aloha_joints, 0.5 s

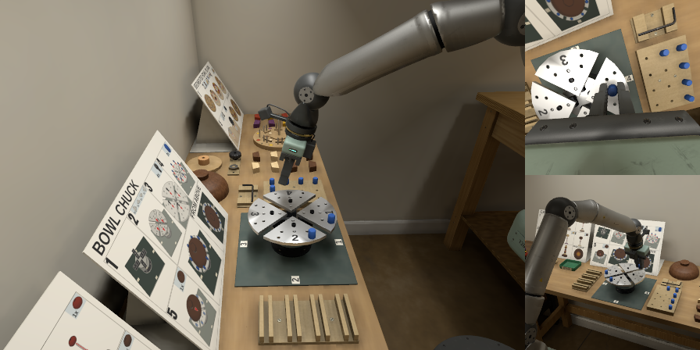R joints 2 40 -19 83 18 45 -14, 670 -159 146, 25 -6 -97, -21 -98 0, 15. Torso joints 498. Base. Camera 715 541 556, 1 -87 -50, -100 0 -2
[0.029, 0.696, -0.337, 1.451, 0.316, 0.783, -0.246, 0.13, 0.498, 0.000, 0.000, 0.000]

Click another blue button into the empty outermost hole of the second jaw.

[-0.156, 0.689, -0.303, 1.461, 0.279, 0.772, -0.182, 0.00, 0.498, 0.000, 0.000, 0.000]
